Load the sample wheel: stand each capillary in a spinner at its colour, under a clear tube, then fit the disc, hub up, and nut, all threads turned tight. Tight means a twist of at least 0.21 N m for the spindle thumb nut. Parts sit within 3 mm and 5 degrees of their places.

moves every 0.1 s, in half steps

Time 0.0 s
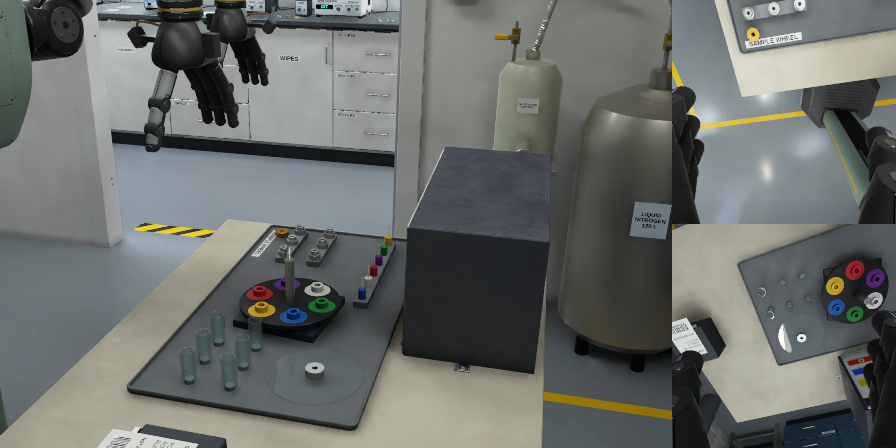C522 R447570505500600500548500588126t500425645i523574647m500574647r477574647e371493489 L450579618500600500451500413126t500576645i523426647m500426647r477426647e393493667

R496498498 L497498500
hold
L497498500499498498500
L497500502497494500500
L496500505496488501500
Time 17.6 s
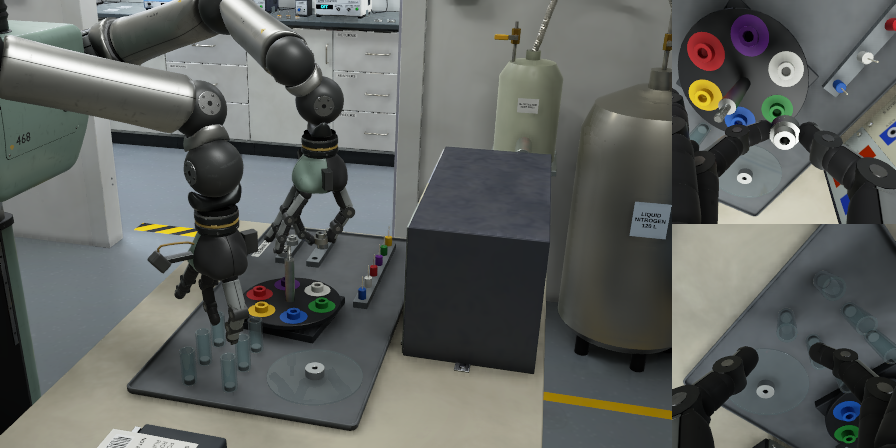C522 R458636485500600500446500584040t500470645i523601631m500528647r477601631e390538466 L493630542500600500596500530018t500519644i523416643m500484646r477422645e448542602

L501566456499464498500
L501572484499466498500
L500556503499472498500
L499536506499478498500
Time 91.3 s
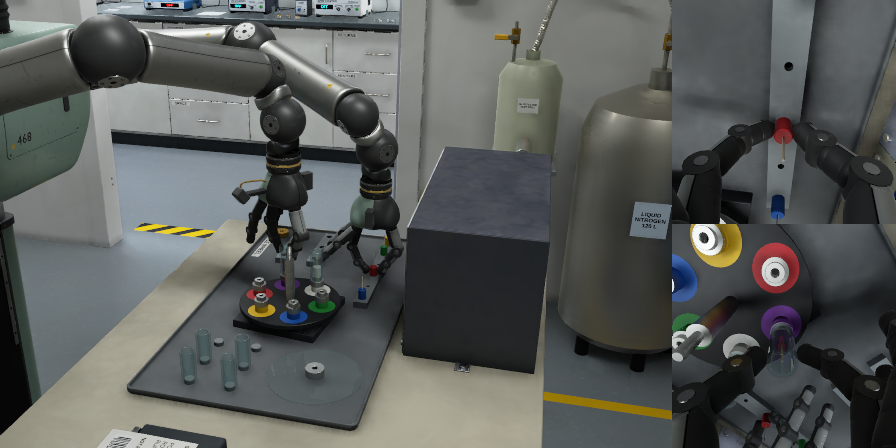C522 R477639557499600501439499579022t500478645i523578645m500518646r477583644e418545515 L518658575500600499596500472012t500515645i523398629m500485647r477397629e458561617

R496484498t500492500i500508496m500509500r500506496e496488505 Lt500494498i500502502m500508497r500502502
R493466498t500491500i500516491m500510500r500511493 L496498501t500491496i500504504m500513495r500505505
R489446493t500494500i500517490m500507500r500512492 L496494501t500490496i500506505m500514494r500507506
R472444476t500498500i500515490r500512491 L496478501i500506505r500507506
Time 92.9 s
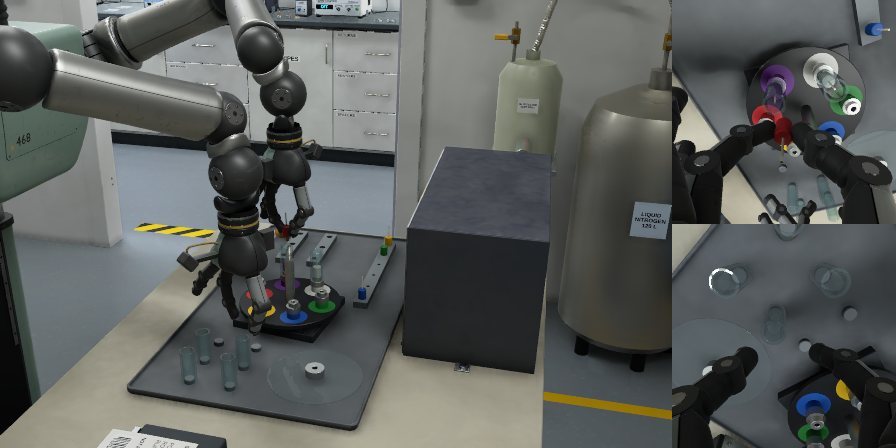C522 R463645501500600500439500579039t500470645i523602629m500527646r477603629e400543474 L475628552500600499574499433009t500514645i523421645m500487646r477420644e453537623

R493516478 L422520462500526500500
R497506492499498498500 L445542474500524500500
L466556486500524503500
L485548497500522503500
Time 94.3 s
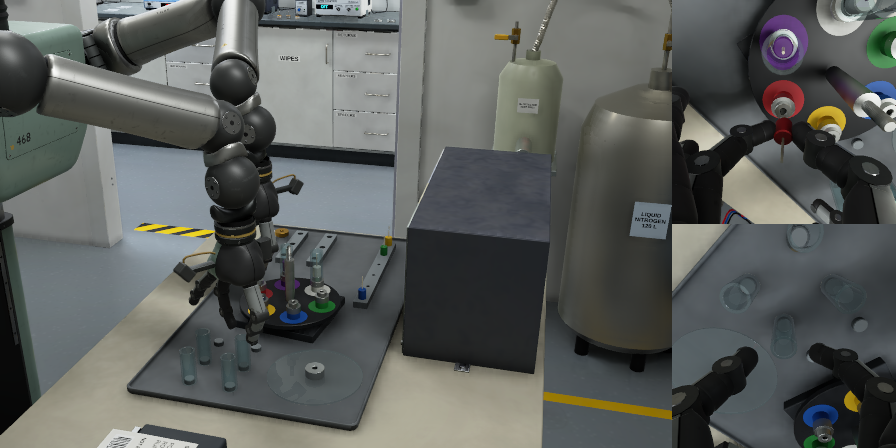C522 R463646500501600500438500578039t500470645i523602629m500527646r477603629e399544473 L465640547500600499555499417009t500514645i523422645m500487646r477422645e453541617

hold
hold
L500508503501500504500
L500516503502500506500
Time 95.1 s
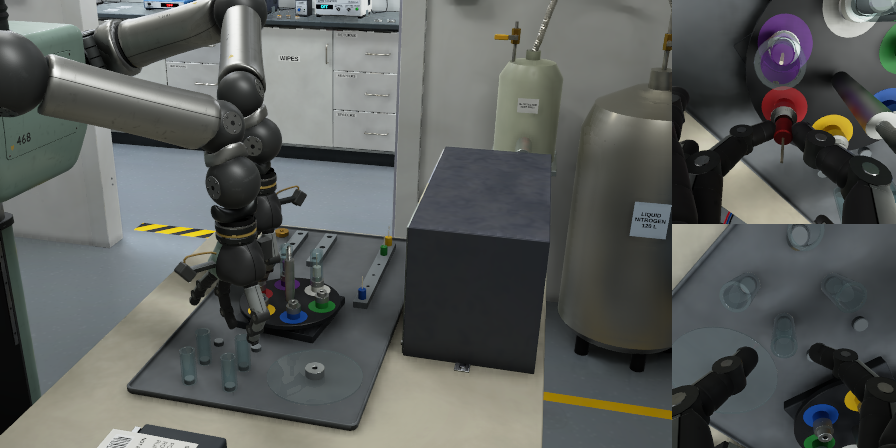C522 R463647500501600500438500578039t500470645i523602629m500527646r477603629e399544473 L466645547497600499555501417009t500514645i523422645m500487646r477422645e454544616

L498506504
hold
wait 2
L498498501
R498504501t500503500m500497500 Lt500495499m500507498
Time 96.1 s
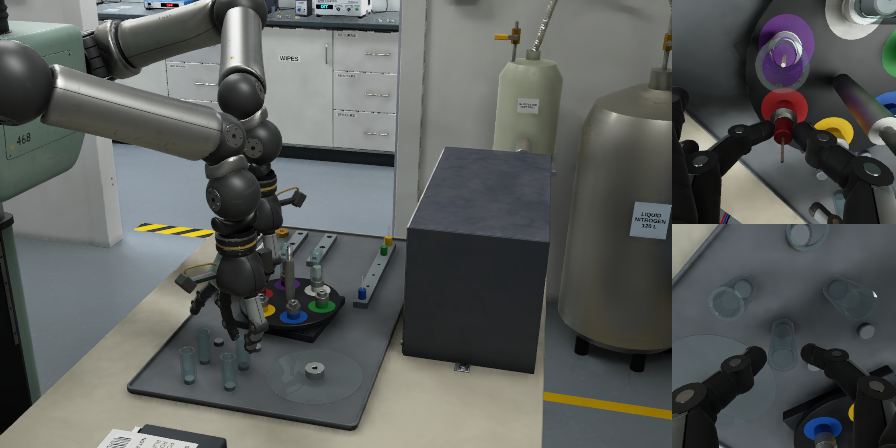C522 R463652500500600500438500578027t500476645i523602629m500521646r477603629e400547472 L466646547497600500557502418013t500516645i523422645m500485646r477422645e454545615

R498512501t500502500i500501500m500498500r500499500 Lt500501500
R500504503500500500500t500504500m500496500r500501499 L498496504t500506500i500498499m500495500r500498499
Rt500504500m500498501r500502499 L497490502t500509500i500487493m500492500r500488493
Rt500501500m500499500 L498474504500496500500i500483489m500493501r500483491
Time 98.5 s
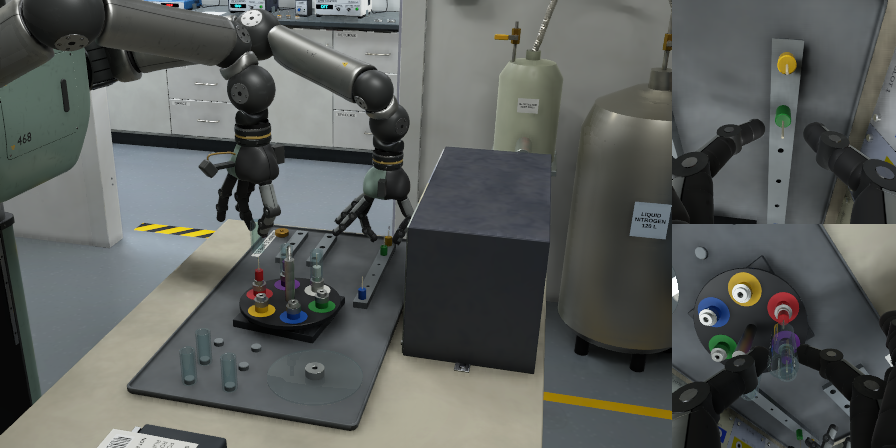C522 R465624548500600500438500578018t500481644i523578645m500516645r477589640e409530503 L525652598499600499596500471030t500525645i523397629m500477647r477404635e460557632

hold
L497498500500500500500
hold
hold
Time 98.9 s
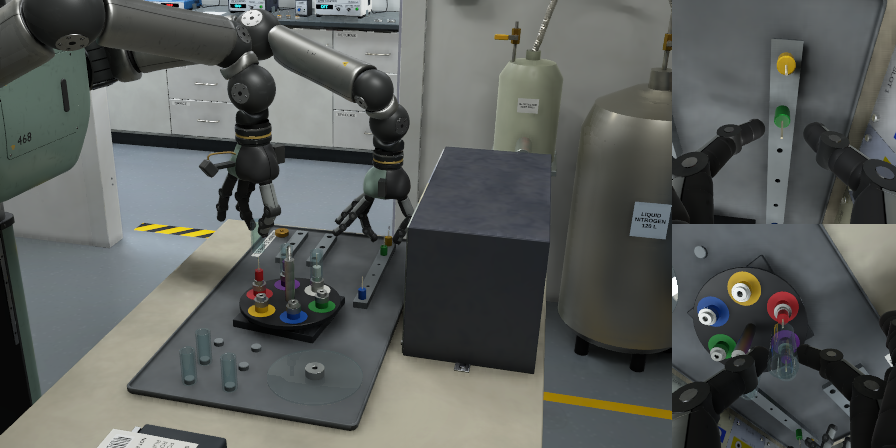C522 R466624548500600500438500578018t500481644i523578645m500516645r477589640e409530503 L525652598499600499596500472030t500525645i523397629m500477647r477404635e460557632

hold
L494498499
R495498496 L492496499
hold
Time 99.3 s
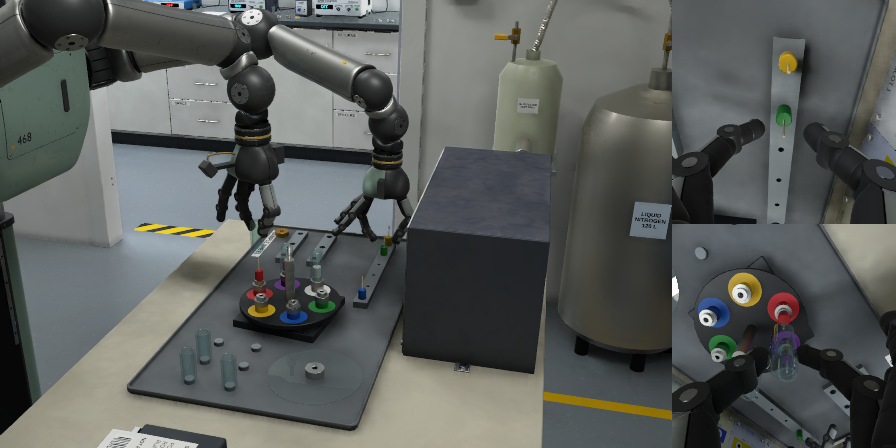C522 R465624547500600500438500578018t500481644i523578645m500516645r477589640e409530502 L525651598500600499596500472030t500525645i523397629m500477647r477404635e460557633

hold
hold
R496510498
R496524498503500500500
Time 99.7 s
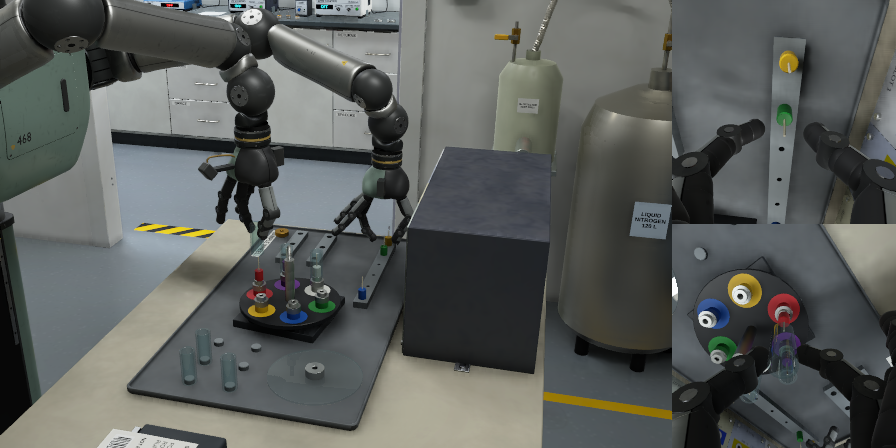C522 R465626547500600500438500578018t500481644i523578645m500516645r477589640e409531502 L524651598500600499596500472030t500525645i523397629m500477647r477404635e460557633

R496532498
R496534498
R496536498
R496534498
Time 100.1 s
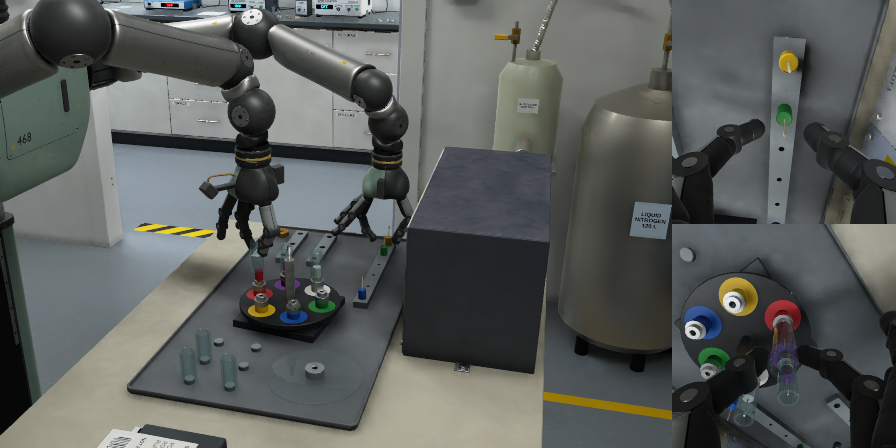C522 R465634547500600501438499578018t500481644i523578645m500516645r477589640e411536501 L525651598499600499596500472030t500525645i523397629m500477647r477404635e460557633

R497528500
R497522500
R497518500
R497512500
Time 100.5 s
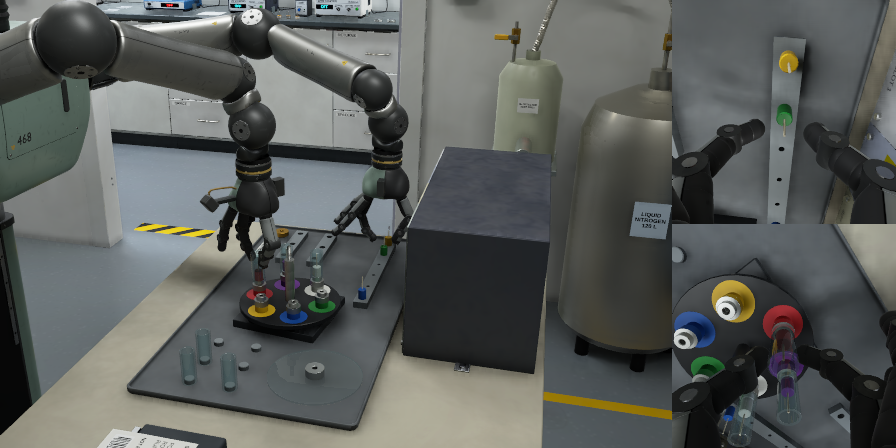C522 R465639547500600501438499578018t500481644i523578645m500516645r477589640e412539500 L525651598500600499596500472030t500525645i523397629m500477647r477404635e460557633

R496506498
hold
hold
R497498500
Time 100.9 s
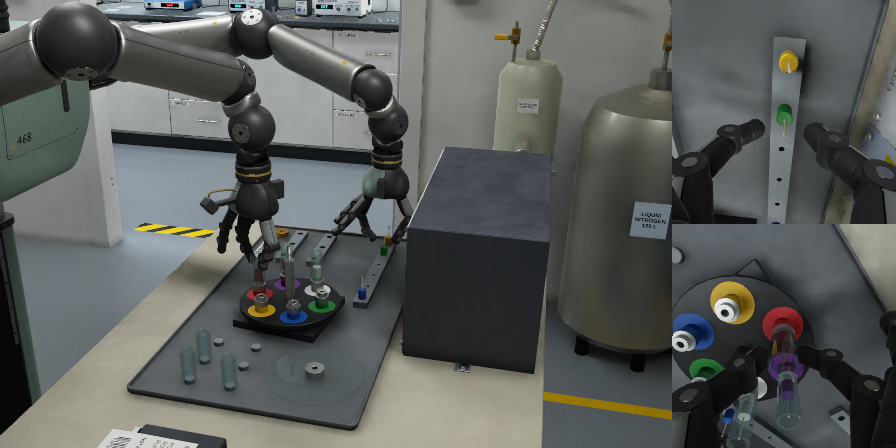C522 R465640547500600501438499578018t500481644i523578645m500516645r477589640e412540500 L524651598500600499596500472030t500525645i523397629m500477647r477404635e460557633

Rt500506498i500499500m500491497 L496500498t500499500m500502500r500493494
R497498500500498500500t500502499i500499500m500497499 L497510500t500495500m500506500
R497498500500496500500t500499500i500501500m500501500 L496520501t500492500m500509500
Ri500501500 L496522501t500490500m500505500
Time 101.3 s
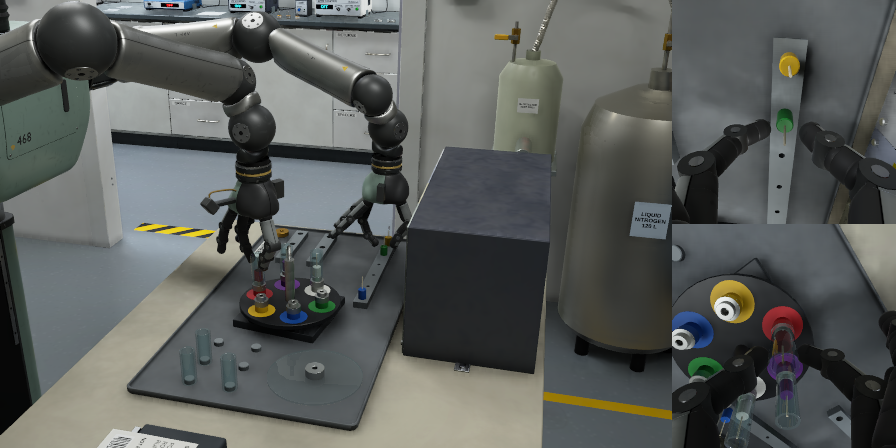C522 R465640547500600501437499577021t500480644i523579645m500518646r477589640e412539501 L524655598499600499596500472019t500520645i523397629m500483647r477400631e460559632

Rt500499500 L497520500t500495500m500506500
Rt500499500m500501500 L496514498t500495500
Rt500497500m500503500 L494508499t500498499i500501501m500506498r500499499
R496492498t500492500i500508496m500508500r500504497 Lt500494498i500504503m500510496r500501501e501516492
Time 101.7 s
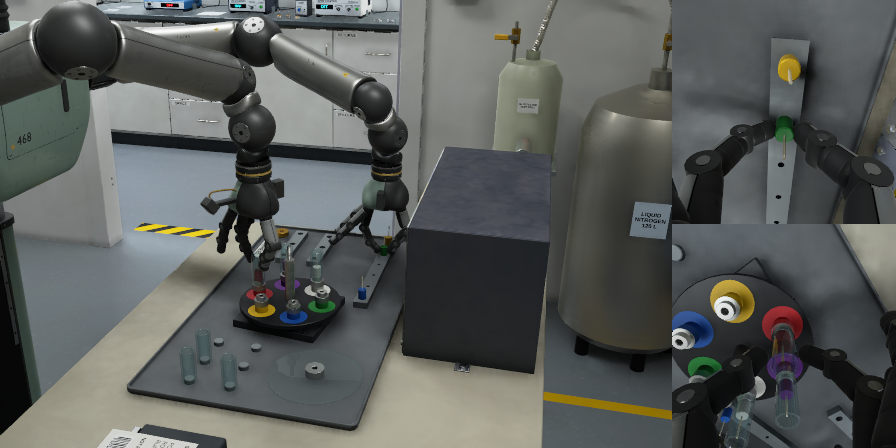C522 R465640547500600501437499577025t500477644i523579645m500520646r477589640e412539501 L524657598500600499596500472011t500516645i523398629m500487646r477400631e460561632

R496484498i500514492m500508500r500507495 L496500501t500491496i500506505m500515493r500505504
R498470497500494500500i500518489r500510492 Li500506505m500513494r500507505
R495458491499486498500i500513491m500503501 L497494500i500506505m500513495r500507506
R486462473499480498500t500499501i500510492 L496480501i500506505r500507505
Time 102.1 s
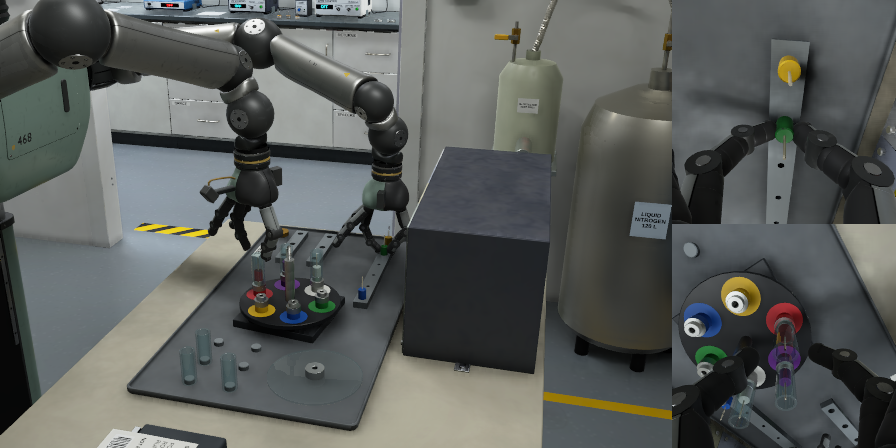C522 R465633546500600500431500572038t500471644i523597634m500527646r477596635e411536500 L525657598499600499596500472009t500515644i523405635m500488646r477407637e460562632

R475474448500478500500i500506495r500503497e472472464 L495462496i500507504r500507504
R467496427500476500500 L485444481502492499500i500507504r500506504
R462512415500476500500i500503498 L472434461502484499500i500507504r500506504
R462526411500476500500 L457434445500478500500i500507504r500506503
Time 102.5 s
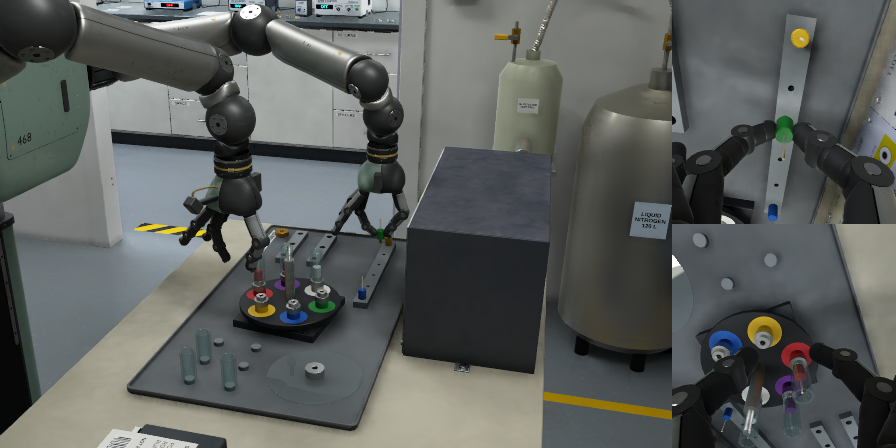C522 R458633530500600500419500559039t500471645i523603629m500528647r477595636e403532489 L521645593500600499598500480009t500515644i523413640m500488646r477414642e459555633

R463532413500476500500 L446438433500474500500i500506504r500503502
R462536418500476500500r500505496e468510446 L435448432500472500500i500506503r500501501e492462483
R463538420500476500500 L425452432500470500500i500506503r500502501e488454481
R469534430500476500500e475528448 L421460437500472500500r500499499e485456484
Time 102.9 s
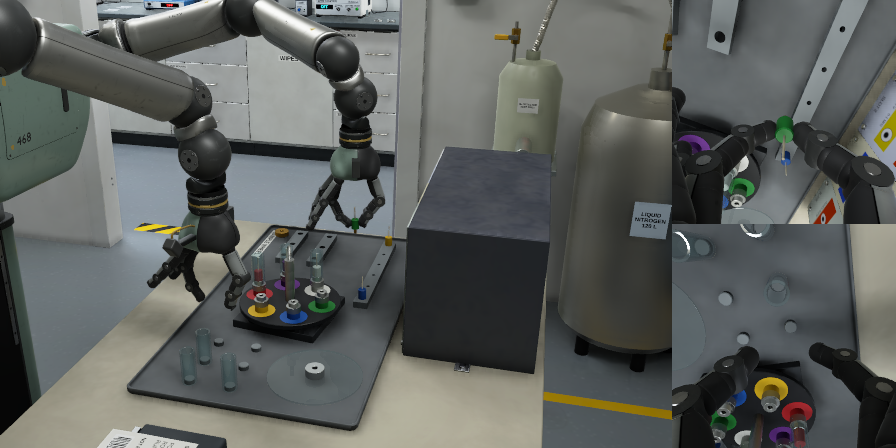C522 R450642512500600501410500543039t500471645i523602630m500528647r477597634e395533475 L507634577501600499600499501009t500515644i523421644m500488646r477418644e457546632

R473532442500476500500r500504497e479536453 L415464436498472501500e487462483
R482524461500480500500r500504496e487528470 L417470432500470503500r500500499e485468471
R490514480499486498500r500504496e496520485 L427476428501470502500e489480456
R494506492499492498500 L445484416500472500500r500504502e486490433
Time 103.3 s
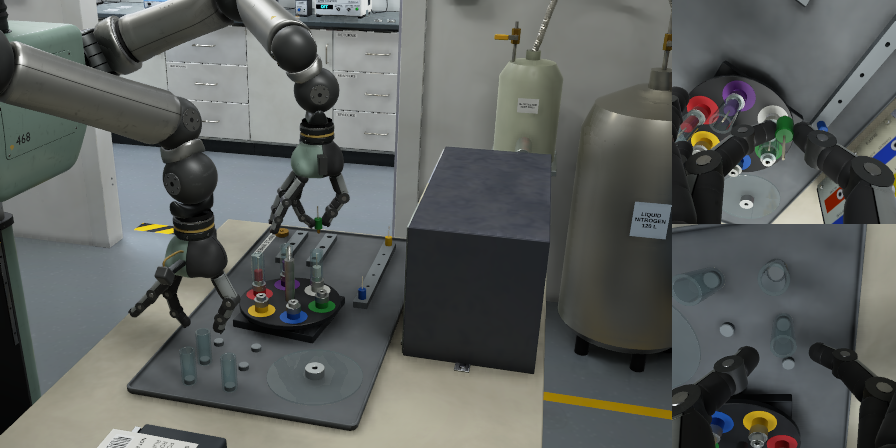C522 R447646504501600501405500530039t500471645i523602630m500528647r477601630e391539467 L490628561500600499597500523009t500515644i523422645m500488646r477418643e454538627

L469494405498472501500r500505502e480498409
L498508403498472501500
L518522403500472500500
L523542429500472500500
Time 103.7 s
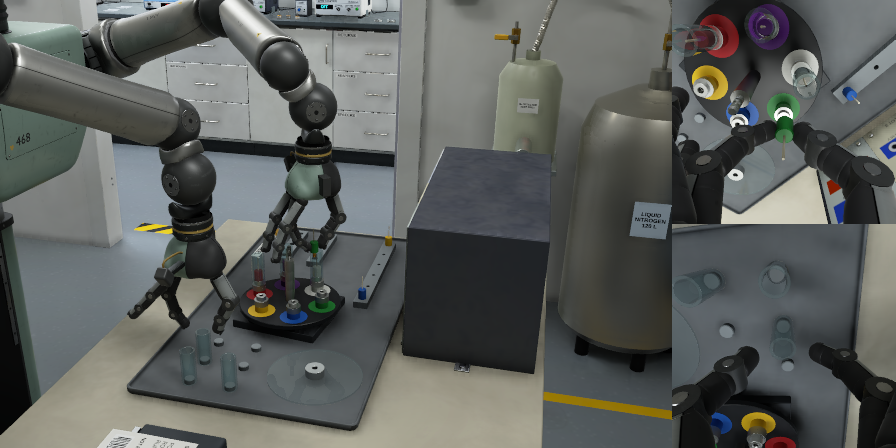C522 R447647504501600500405500530039t500471645i523602630m500528647r477602629e391539467 L490631540499600500590501543009t500515644i523422645m500488646r477423645e449542604

L519552453499472498500
L511544481499476498500
L502528499499482498500
L499512506499490498500
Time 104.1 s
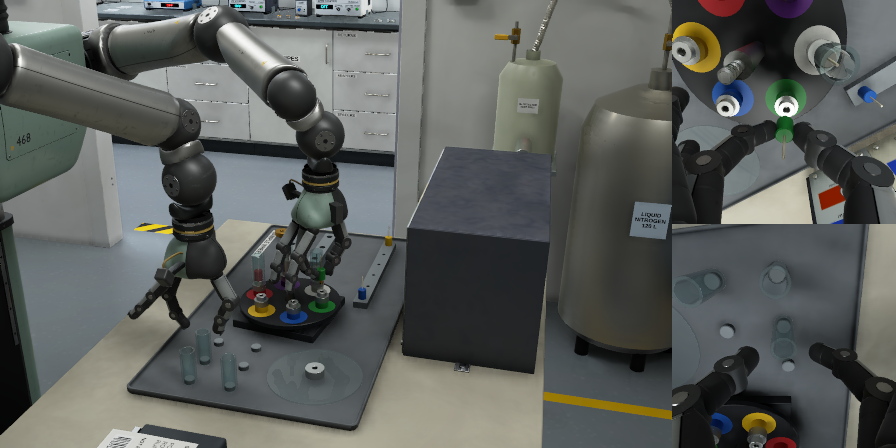C522 R447647504501600500405500530039t500471645i523602630m500528647r477602629e391539467 L493640536500600500582500557009t500515644i523422645m500488646r477423645e447551595

hold
hold
hold
hold
R500498503
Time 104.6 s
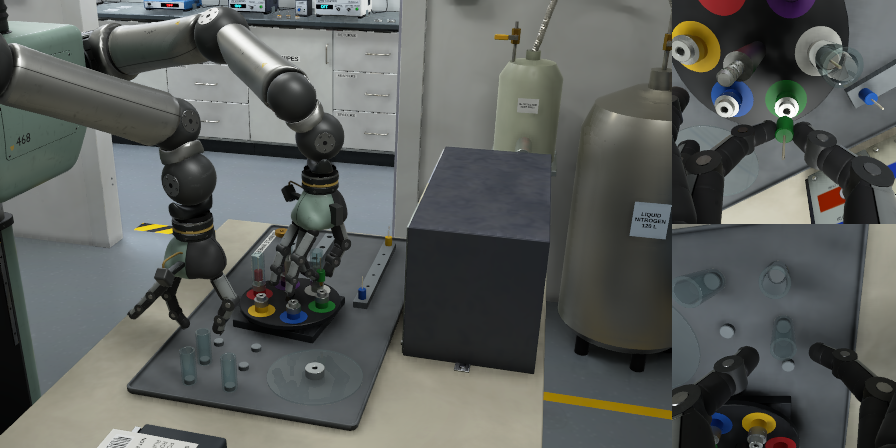C522 R447647504501600501405500530039t500471645i523602630m500528647r477602629e391539467 L493640535500600499582500558009t500515644i523422645m500488646r477423645e448552595

R499498506 L501498507
R501498507
hold
hold
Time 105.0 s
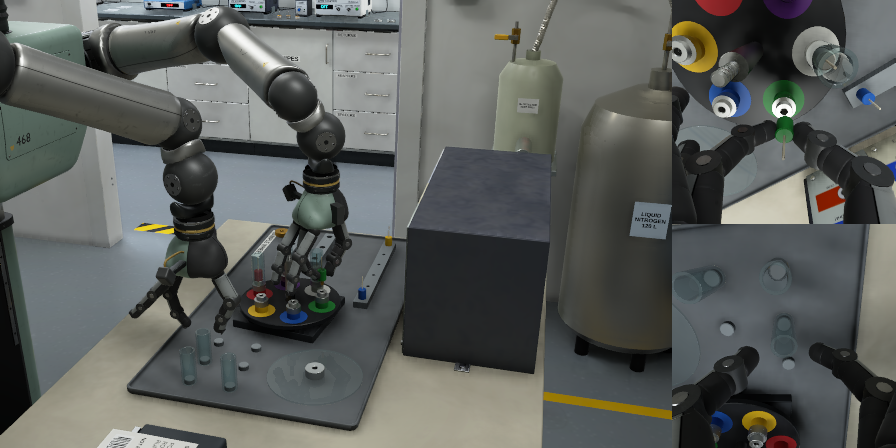C522 R447647504501600501405500530039t500471645i523602630m500528647r477602629e391539467 L493640536500600499582500558009t500515644i523422645m500488646r477423645e448552595

hold
L495508504496500501500
L495516504494500502500
L498518504
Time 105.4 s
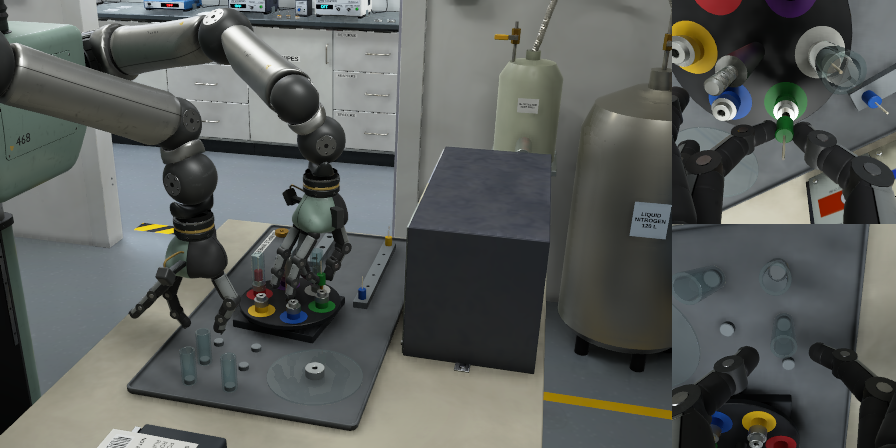C522 R447647504501600501405500530039t500471645i523602630m500528647r477602629e391539467 L493643536499600497582503557009t500515644i523422645m500488646r477423645e449553597

L498518504
L497516502
L497510502
L498504504
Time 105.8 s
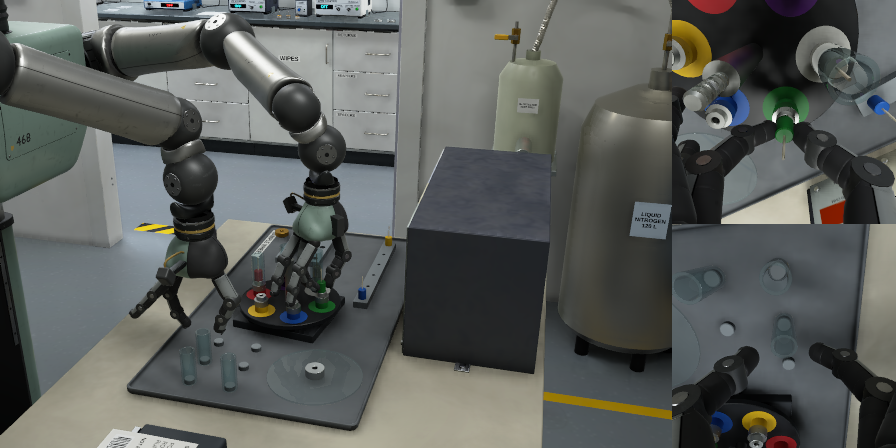C522 R447647504501600501405500530039t500471645i523602630m500528647r477602629e391539467 L493646536499600497582503558009t500515644i523422645m500488646r477423645e450555597

hold
hold
hold
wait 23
R498510501t500504500m500496500 L497500502500502500500t500496499m500507498
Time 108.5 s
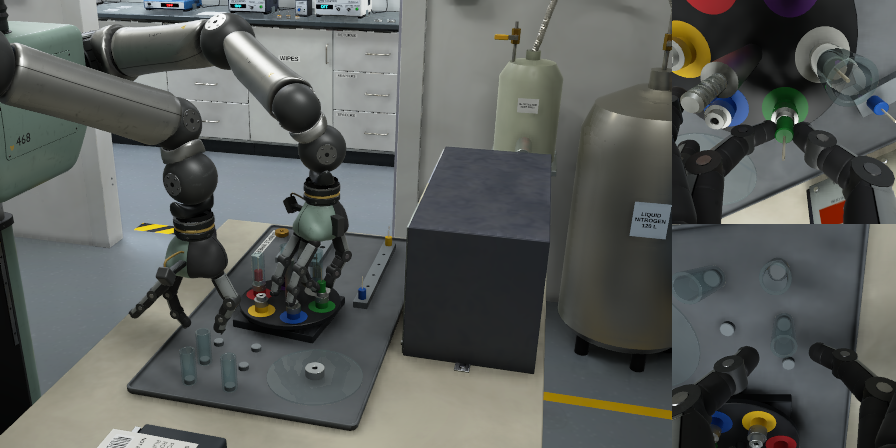C522 R447647504501600501405500530039t500471645i523602630m500528647r477602629e391539467 L493646536499600497582503558009t500515644i523422645m500488646r477423645e450555597

R498520501498500501500t500508500m500492500 L497500502500504500500t500501500m500501500
R498524501t500506500m500494500 Lm500499500
R500522503t500506500m500494500 L498500504
R500516503m500497500 Lt500501500m500499500
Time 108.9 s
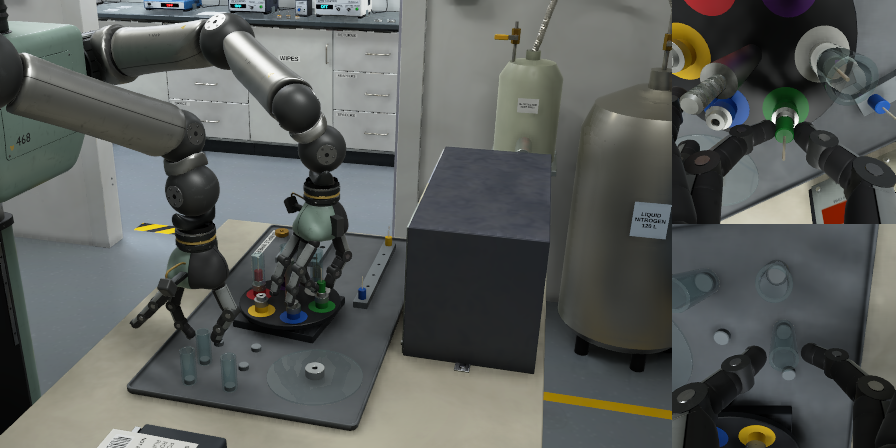C522 R447652504500600500405500530025t500477645i523602630m500521647r477602629e393542468 L493646536499600497583503556012t500516644i523422645m500486646r477423645e450555597

R498506501t500504499i500500499m500494498r500499501e505516496 L498498504i500498499m500498500r500498499
R497500502t500502500i500501499m500498500r500501500 L497492502t500506500i500497499m500494500r500497499
Rt500502499m500497499 L497484502t500509500i500487493m500491500r500486493
Rt500506498i500501499m500492498r500497503 L497462502t500507500i500484491r500483491
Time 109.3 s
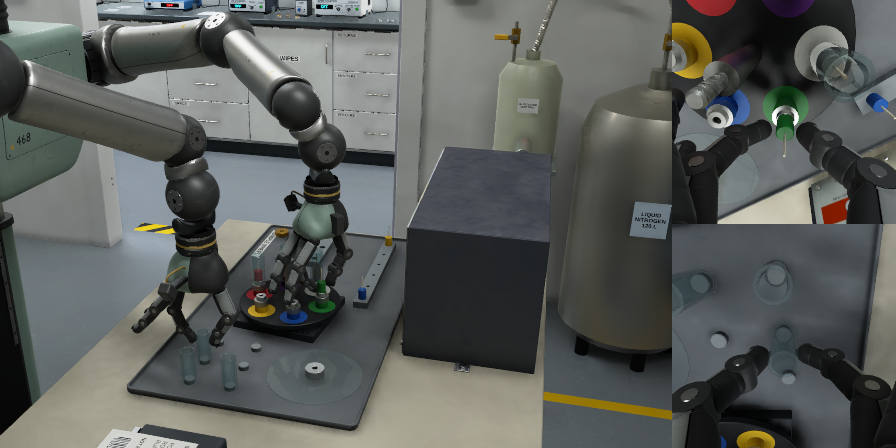C522 R447653504500600500405500530020t500480645i523600631m500518647r477603629e394544467 L493645536499600497583503556022t500520644i523417643m500481646r477418643e450554597

R500494503t500509497i500497502m500487495r500494505e501512494 L499442506i500484489r500484490
R498478501t500510497i500494505m500486495r500492506 L512432516i500489492r500490492
R501462502i500494505m500486495r500493505 L529432528500502500500i500492493
R514448512500492500500i500495503r500494505 L548452549500508500500r500496497
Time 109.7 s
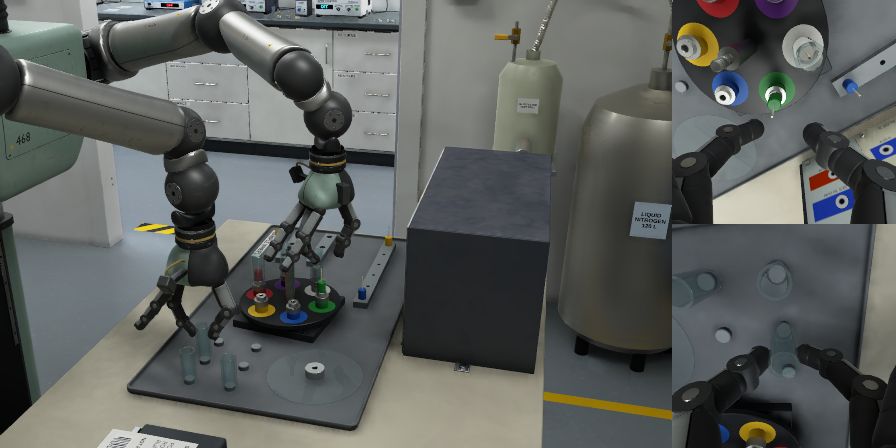C522 R447649504500600500405500530017t500481645i523594637m500517646r477595636e393544466 L496631539499600497583503555030t500524644i523401632m500477647r477404635e448547598

R531438527500484500500i500496503r500493504 L564474569500516500500i500497497r500496497
R551438539500478500500i500497502r500493504 L564494587500524500500
R565444548500474500500i500495503r500494504 L556508596500530500500r500496497
R572450553500470500500i500498501r500493504 L541518602500532500500r500496496
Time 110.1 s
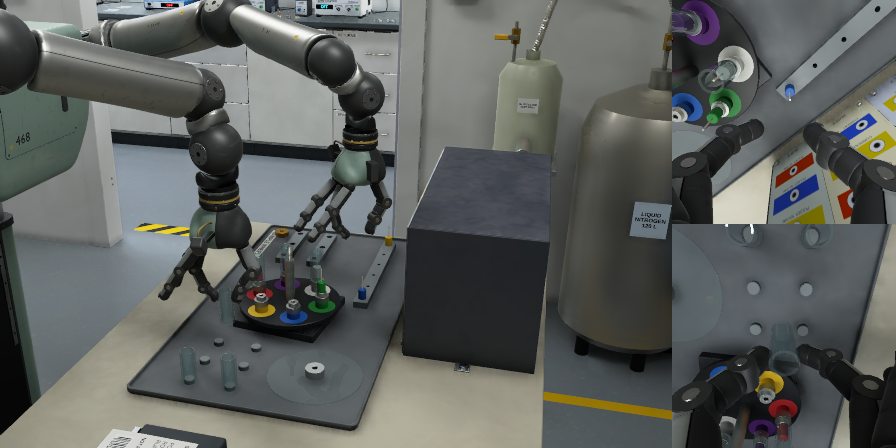C522 R458636511500600501401500514017t500481645i523589640m500517646r477587640e398537475 L510629556498600497592503540030t500524644i523398629m500476647r477401632e451546604

R571456556500470500500t500508497i500498501m500487495r500493504 L529522604500530497500
R574460557499470498500i500497502r500496502e549484596 L524526606500530497500r500496496
R574464557499472498500i500496502r500497501 L521528603502532499500r500497498e519514567
R577468554499472498500 L521532603502532499500e518524559
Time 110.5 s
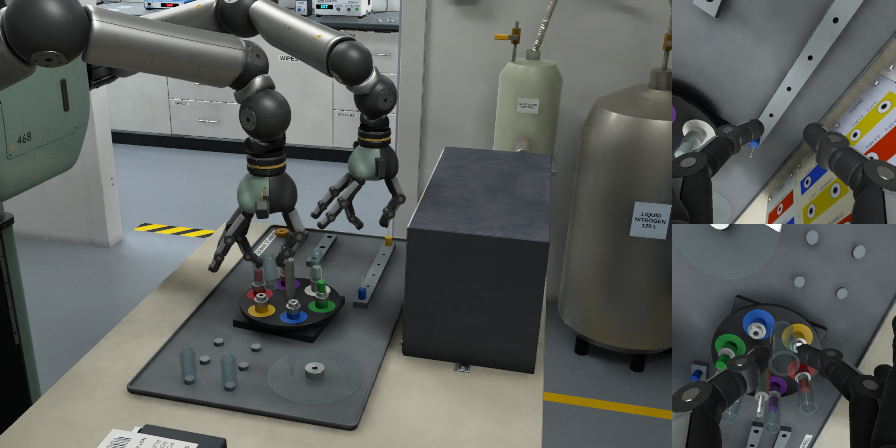C522 R475627524500600500400500492017t500481645i523585642m500517646r477581644e407533495 L517635578499600498599501517030t500524644i523398629m500476647r477400632e456545622

R576474553500470500500r500497501 L521538600500532500500r500497497e516526556
R568482549500470500500i500498501 L526540596500532500500e514534545
R557490542500472497500i500497501 L527542593502532499500e514544535
R538500526500476497500 L525540582502532499500e511544524
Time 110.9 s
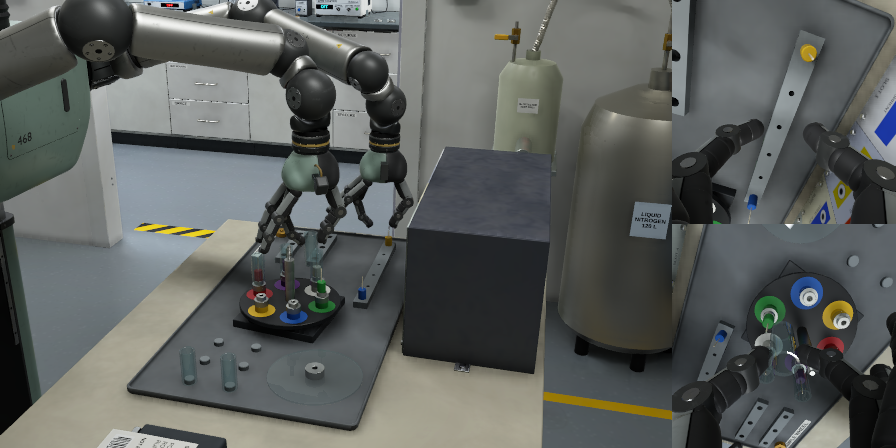C522 R490623534500600500405500469017t500481645i523582644m500517646r477578645e415537518 L524644600499600498600501493030t500524644i523398629m500476647r477398629e459551635

R517506512502482499500i500497501 L522538564502530499500e509542511
R504504502502490499500i500497501 L515530539502526499500e506534498
L506520521502520499500e505530494
L499508508502512499500e503520488
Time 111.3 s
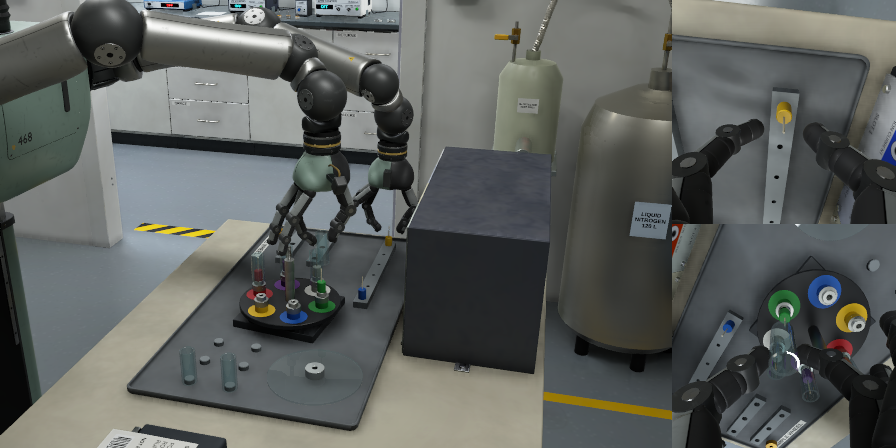C522 R493624536500600500408500461017t500481645i523578645m500517646r477578645e416539522 L528651610499600499596500473030t500524644i523398629m500476647r477397629e460558638

R496498498
L496498498
hold
hold
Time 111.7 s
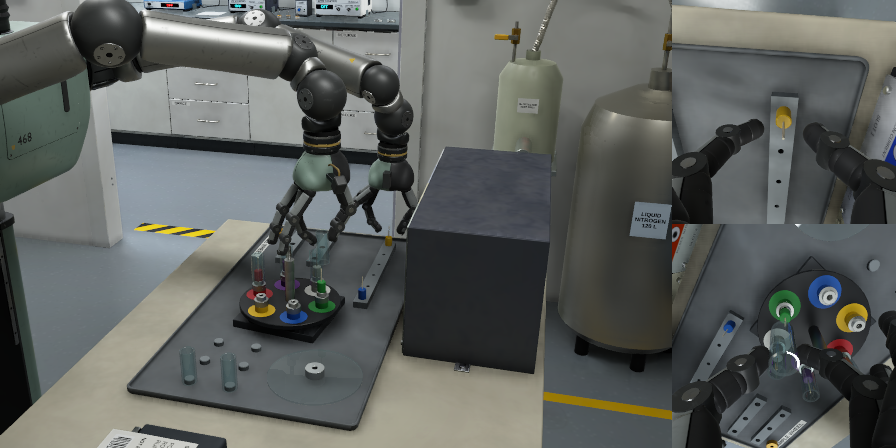C522 R494624536500600500408500461017t500481645i523578645m500517646r477578645e416540522 L528652610499600499596500472030t500524644i523398629m500476647r477397629e460558638

hold
R495500496 L493498498
R491500495 L492498496
hold
hold
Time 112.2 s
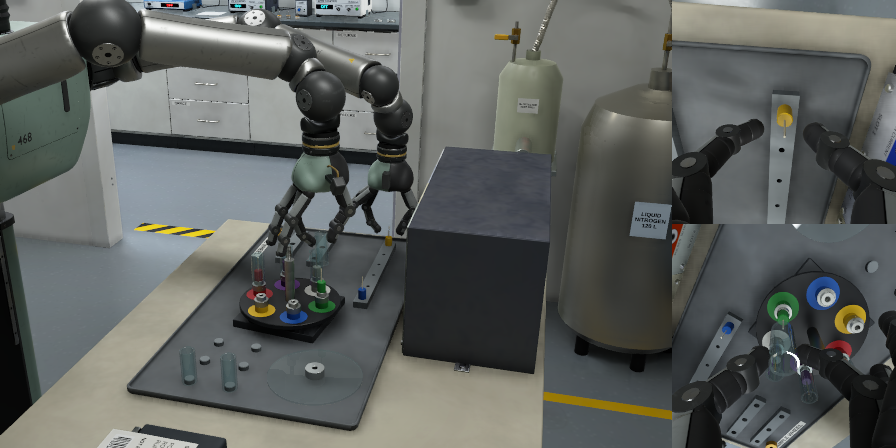C522 R493624536500600500408500461017t500481645i523578645m500517646r477578645e416539521 L528652610500600499596500472030t500524644i523398629m500476647r477397629e460558638

L496498498
hold
R496500498
R496510498500500503500
